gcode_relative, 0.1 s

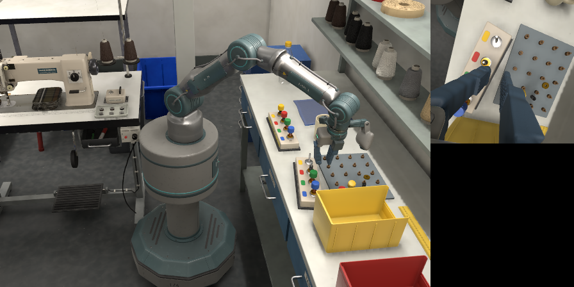R 591 -285 107, -5 24 -97, 97 25 1, 24. Camera 357 -1580 1025, -10 82 -56, 99 12 0

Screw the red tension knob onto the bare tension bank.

G91 G1 X5.0 Y-3.5 Z-1.8 A-1.3 B-0.3 C6.8 S25.8
